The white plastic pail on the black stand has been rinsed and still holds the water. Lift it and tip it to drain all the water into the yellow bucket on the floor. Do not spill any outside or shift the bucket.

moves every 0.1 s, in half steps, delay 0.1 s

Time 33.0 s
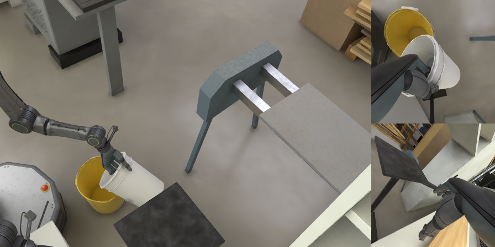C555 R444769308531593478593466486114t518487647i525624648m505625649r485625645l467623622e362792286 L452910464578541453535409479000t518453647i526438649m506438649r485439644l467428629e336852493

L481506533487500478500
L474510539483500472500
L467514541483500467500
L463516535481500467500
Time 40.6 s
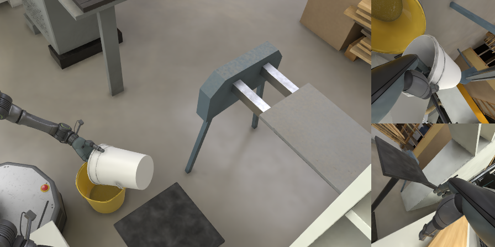C555 R444769308531593478593466486114t518487647i525624648m505625649r485625645l467623622e362792286 L419907485576453454460412524000t519454647i527439649m505439649r486440644l467428629e302853510

hold
hold
hold
hold
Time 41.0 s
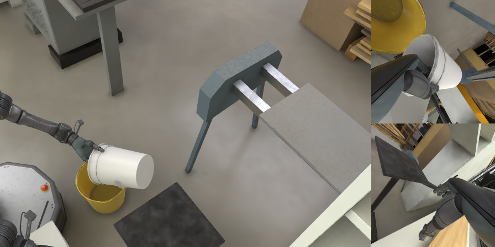C555 R444769308531593478593466486114t518487647i525624648m505625649r485625645l467623622e362792286 L419907485576453455460412524000t519455647i528439649m505439649r486440644l467428629e302853510

hold
hold
hold
hold
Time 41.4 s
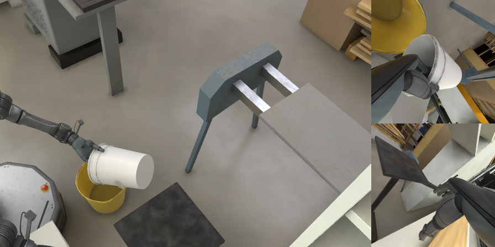C555 R444769308531593478593466486114t518487647i525624648m505625649r485625645l467623622e362792286 L419907485576453455460412524000t519455647i528439649m505439649r486440644l467428629e302853510

L504494500503508499500
L510492495507516498500
L518488492511530500500
L525484486515540500500
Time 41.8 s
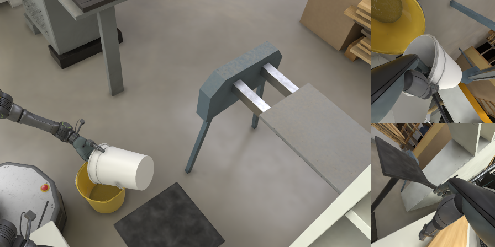C555 R444769308531593478593466486114t518487647i525624648m505625649r485625645l467623622e362792286 L420906484574454450461411524000t519455647i528439649m505439649r486440644l468428629e303853511

L531480482519548501500
L535476482520552504500
L538474480522552504500
L540472481523552507500
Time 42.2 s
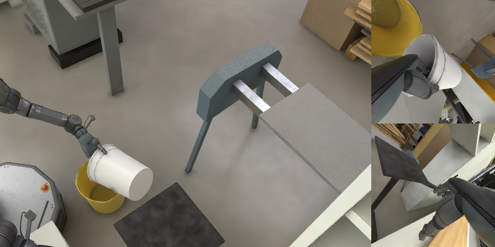C555 R444769308531593478593466486114t518487647i525624648m505625649r485625645l467623622e362792286 L424904481560461430469408524000t519455647i528439649m505439649r486440644l468428629e311852518

L543470483528550507500
L546468482529550507500
L552464484531548508500i495521490r500503498
L555460485533546509500
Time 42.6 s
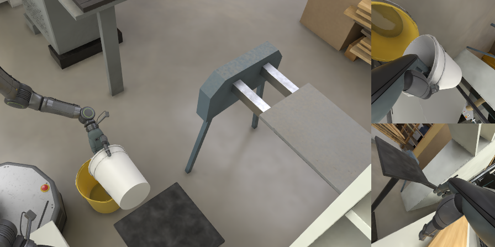C555 R444769308531593478593466486114t518487647i525624648m505625649r485625645l467623622e362792286 L429901477540475412479404517000t519455647i528439649m505439649r486440644l468428629e323850524

L560454485534544507500
L563448486536542506500
L570440485538542502500
L575432484539542500500
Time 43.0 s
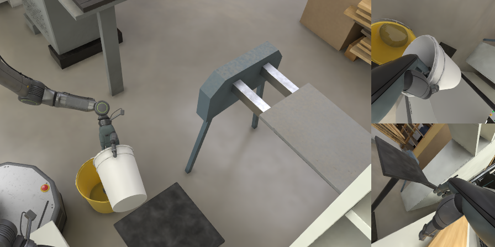C555 R444769308531593478593466486114t518487647i525624648m505625649r485625645l467623622e362792286 L437896474518494402486401503000t519455647i527439649m505439649r486440643l468428629e338846527

L580422482539542498500i496522489r500501499
L584414484540540496500
L589402481538540496500
L592392480539538494500
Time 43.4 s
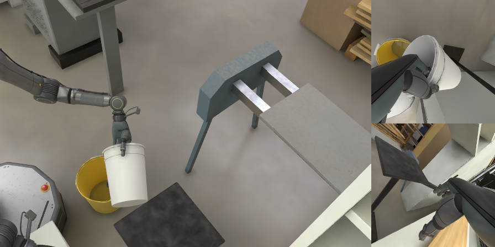C555 R444769308531593478593466486114t518487647i525624648m505625649r485625645l467623622e362792286 L449886471496516401484403485000t519455647i526439649m505439649r486440643l468428629e357840525

L594380479538538491500
L596370480539538488500
L597362478540538486500
L597356478539536483500
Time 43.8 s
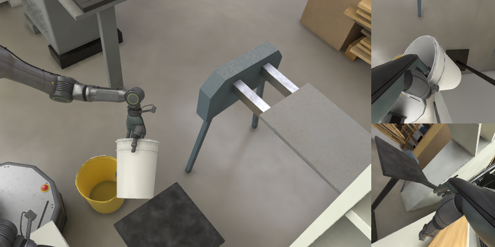C555 R444769308531593478593466486114t518487647i525624648m505625649r485625645l467623622e362792286 L462869469478537410475408469000t519455647i526439649m505439649r486440643l468428629e378830520

L593352476537534482500
L590348478535532482500
L586346478531530480500
L580344478530530479500r501500500
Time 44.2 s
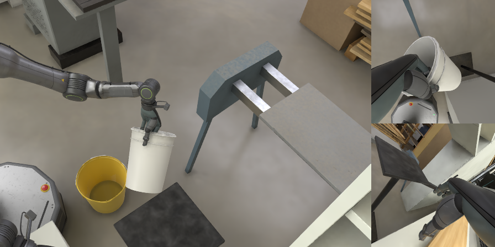C555 R444769308531593478593466486114t518487647i525624648m505625649r485625645l467623622e362792286 L477848466467556424460419457000t519455647i526439649m505440649r486440643l468428629e397815511

L573344477528530479500
L570342476527528476500
L564340474524528473500
L560340472522526472500t500472488r499499500
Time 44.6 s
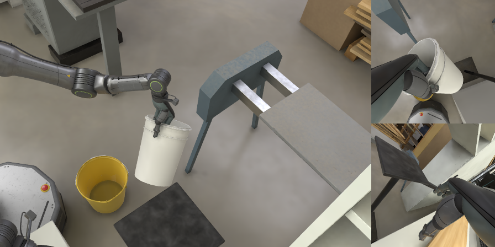C555 R444769308531593478593466486114t518487647i525624648m505625649r485625645l467623622e362792286 L489825463464571439445431453000t519454647i526439649m505440649r487440643l468428629e411797503

L557338471520526471500
L552338471519526469500
L548338470518526466500
L543338467516526465500
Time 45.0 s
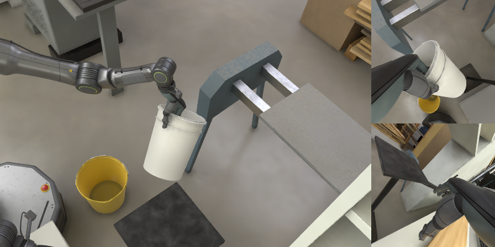C555 R444769308531593478593466486114t518487647i525624648m505625649r485625645l467623622e362792286 L498802459468582453429446455000t519454647i526439649m505439649r486438643l468428629e419780495

L539338466514526465500
L534336462513528462500
L529336460513528462500
L525338454512530459500
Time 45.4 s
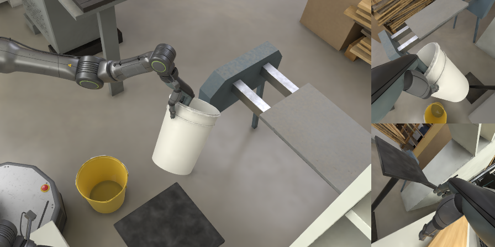C555 R444769308531593478593466486114t518487647i525624648m505625649r485625645l467623622e362792286 L505778454478590464414464463000t519454647i526439649m505439649r485438643l468428629e423765489

L520338450512532459500
L516342444512534459500
L508344436511534461500
L503348428511536461500
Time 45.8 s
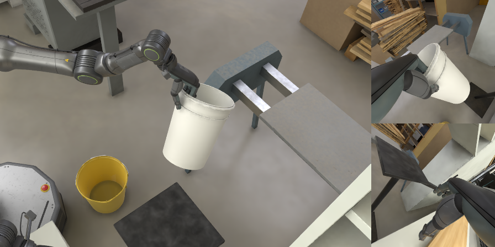C555 R444769308531593478593466486114t518487647i525624648m505625649r485625645l467623622e362792286 L509754446491596473404485478000t519454647i526439649m505439649r485438643l468428629e425751483

L494354418511538461500t500473488i497523488
L488362411509542461500
L478376403509544465500
L471390394511546468500
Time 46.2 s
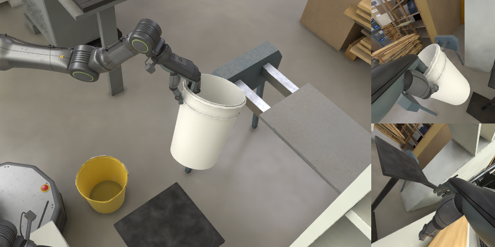C555 R444769308531593478593466486114t518487647i525624648m505625649r485625645l467623622e362792286 L510732434505598479400505498000t518454647i524439649m505439649r485438643l468428629e424739476

L462406384511548472500
L456420377510548474500
L449438373511550477500
L444452370513552479500
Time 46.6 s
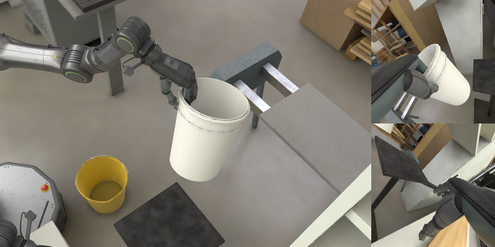C555 R444769308531593478593466486114t518487647i525624648m505625649r485625645l467623622e362792286 L505718415514597483405518524000t518454647i524439649m505439649r485438643l468428629e422730467

L440464369514552480500
L435472369516552481500
L431480370518550481500
L430486372518550481500
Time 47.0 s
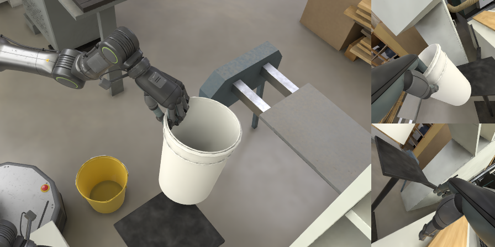C555 R444769308531593478593466486114t518487647i525624648m505625649r485625645l467623622e362792286 L496713395520597487417524551000t518454647i524439649m505439649r485437643l468428630e418726457

L429490373519548479500
L432492379520546478500
L439494399517540479500
L450496420514530482500
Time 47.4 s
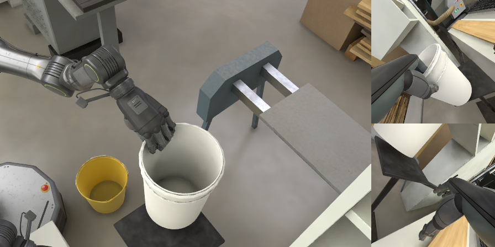C555 R444769308531593478593466486114t518487647i525624648m505625649r485625645l467623622e362792286 L487712375527596492436524573000t518454647i524439649m505439649r485437644l468428630e413722446

L467496453507520488500
L483496478503510493500
hold
hold
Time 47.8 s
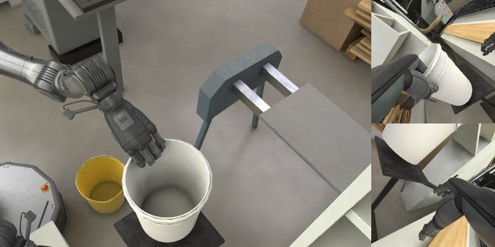C555 R444769308531593478593466486114t518487647i525624648m505625649r485625645l467623622e362792286 L482711367532595494446523581000t518454647i524440649m505439649r485437644l468427630e410721440

hold
hold
L499508502496500500500
L504520500493500502500
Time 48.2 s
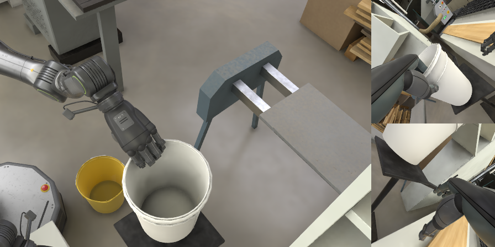C555 R444769308531593478593466486114t518487647i525624648m505625649r485625645l467623622e362792286 L482712367532595494446523581000t518454647i524440649m505439649r485437644l468427630e410721439

L509534499492500503500
L512536498491500505500
L509534499492500503500
L504530500492500503500
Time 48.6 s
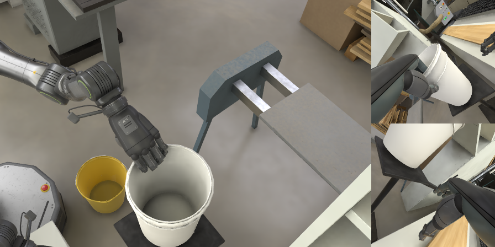C555 R444769308531593478593466486114t518487647i525624648m505625649r485625645l467623622e362792286 L484717366529595491445524580000t518454647i524440649m505439649r485437644l468427630e411725440

L500522500
L497516501
L497508503i499521489m501510494l499501500
hold
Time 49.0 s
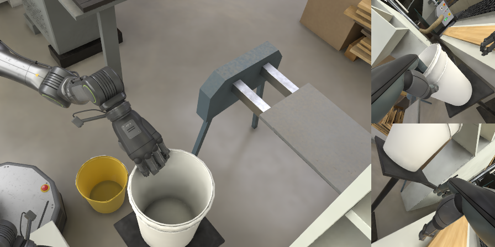C555 R444769308531593478593466486114t518487647i525624648m505625649r485625645l467623622e362792286 L484721365528595489445525580000t518454647i524440649m505439649r485437644l468427630e412729440

hold
Ll500502500
hold
hold
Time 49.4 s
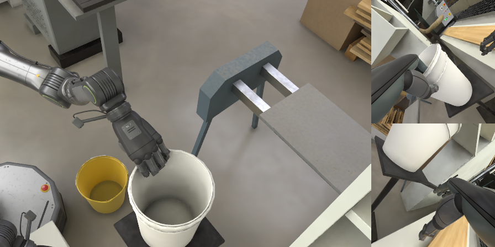C555 R444769308531593478593466486114t518487647i525624648m505625649r485625645l467623622e362792286 L484721365528595489445525580000t518454647i524439649m506439649r485437644l467428630e412730440

L497498503500500500500t500486495i500511495m500505497r500501500l500501500
Lt499500500i500501500m500500501r500499500l500499500
Lt500501500i500499500m500499500
Lr500499500l500498500
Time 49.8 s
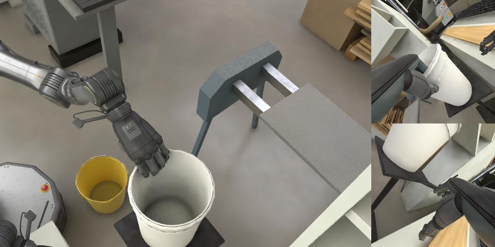C555 R444769308531593478593466486114t518487647i525624648m505625649r485625645l467623622e362792286 L484722365527596489445525580000t518456648i525438649m506438650r485436644l468428630e412729440

Lt500500499i500499499m500499499r500499500
Lr500498500l500498500
Lt500504500i499495500m500495500r500495500l499495500
Lt500508500i500489500m500489500r500491501l499492500
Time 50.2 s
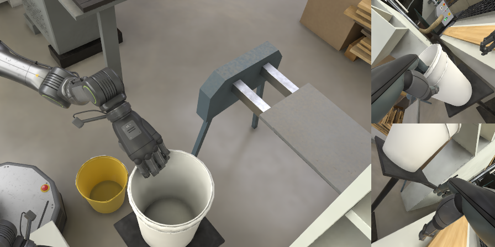C555 R444769308531593478593466486114t518487647i525624648m505625649r485625645l467623622e362792286 L484721365528595489445525580003t518457647i525437648m506437649r485435644l468425630e412730440

Lt500512501i500487501m500487500r500489501l500490500
Lt500512501i501487501m499487500r500489501l500490500
Lt500511500i501488500m499488500r500489500l500490500
Lt500510500i500489500m499489500r500488500l500490500
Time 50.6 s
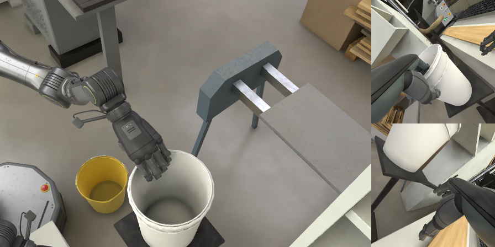C555 R444769308531593478593466486114t518487647i525624648m505625649r485625645l467623622e362792286 L484721365528595489445525580031t518470648i525422649m505421649r485422645l467413630e412730440

Lt500511500i500489500m500489500r500488500l500491500
Li500491500m500491500r500491500l500493500
Lt500504500m500495500
Lt500501500l500499500
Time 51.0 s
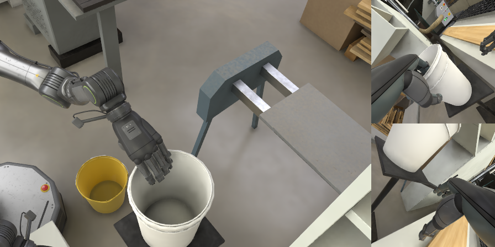C555 R444769308531593478593466486114t518487647i525624648m505625649r485625645l467623622e362792286 L484721365528595489445525580055t518482648i525409649m505408649r485408645l467402630e412730440

Lt500499500l500501500
Ll500502500
L496488505l500503500
L496468505499500497500l500502500
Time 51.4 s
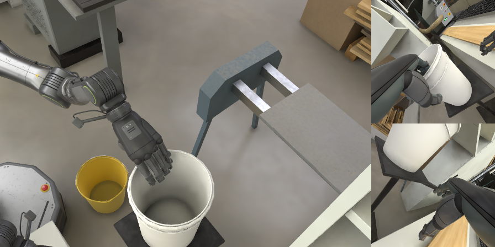C555 R444769308531593478593466486114t518487647i525624648m505625649r485625645l467623622e362792286 L484721365528595489445525580056t518481648i525407649m505408649r485407645l467403630e412730440

L496438505497500497500
L494408504494500493500
L493386506491500490500
L492372510490500487500
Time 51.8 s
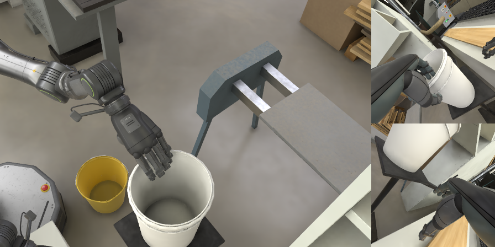C555 R444769308531593478593466486114t518487647i525624648m505625649r485625645l467623622e362792286 L484713365529595487445527579056t518481648i525407649m505408649r485407645l467404630e411723440

L485382522488500487500
L476404544487500489500
L464432563487500489500
R499498504 L458460578489500489500
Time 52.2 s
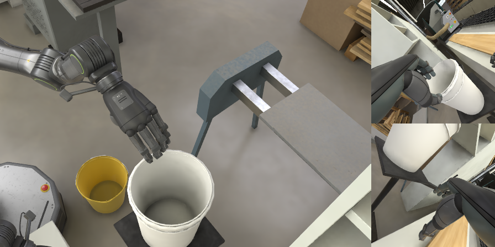C555 R444769307531593478593466486114t518487647i525624648m505625649r485625645l467623622e362792286 L482695368535592482448536577056t518481648i525407649m505408649r485407645l467404630e409712443

L452480589491500490500
L451494586492500493500
L455500581494500493500
L465502561
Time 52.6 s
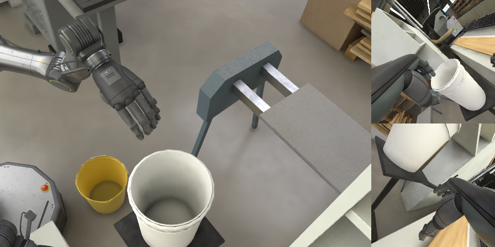C555 R444769308531593478593466486114t518487647i525624648m505625649r485625645l467623622e362792286 L476691381541588477450543575056t518481648i525407649m505408649r485407645l467404630e416723451

L478502541498500499500
hold
hold
hold
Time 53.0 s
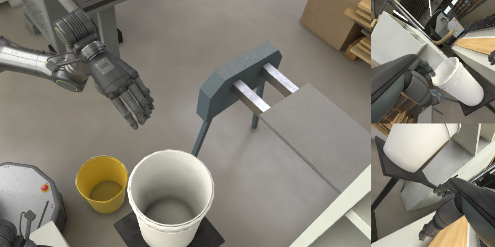C555 R444769308531593478593466486114t518487647i525624648m505625649r485625645l467623622e362792286 L473691386542587475450545574056t518481648i525407649m505408649r485407645l467404630e418728455

hold
L497498503
hold
hold
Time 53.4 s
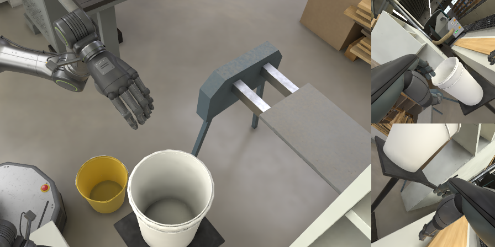C555 R444769308531593478593466486114t518487647i525624648m505625649r485625645l467623622e362792286 L473692387542588476450544574056t518481648i525407649m505408649r485407645l467404630e418728456

hold
hold
hold
hold
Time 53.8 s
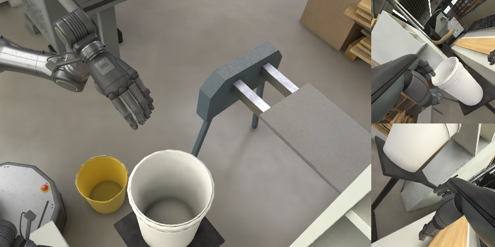C555 R444769308531593478593466486114t518487647i525624648m505625649r485625645l467623622e362792286 L473692386542588476450544574056t518481648i525407649m505408649r485407645l467404630e418728456

hold
hold
hold
hold
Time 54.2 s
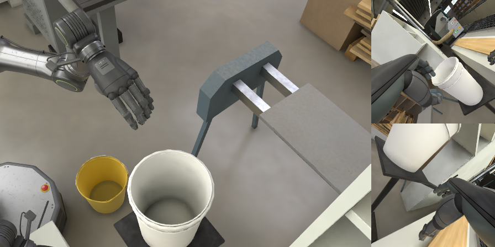C555 R444769308531593478593466486114t518487647i525624648m505625649r485625645l467623622e362792286 L473692386542588476450544574056t518481648i525407649m505408649r485407645l467404630e418728456

hold
hold
hold
hold
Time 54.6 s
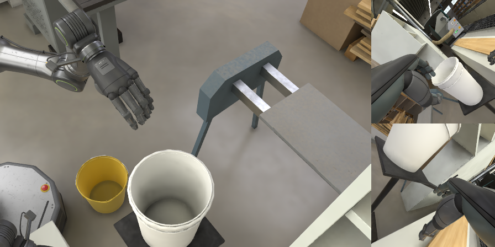C555 R444769308531593478593466486114t518487647i525624648m505625649r485625645l467623622e362792286 L473692386542588476450544574056t518481648i525407649m505408649r485407645l467404630e418728456

done
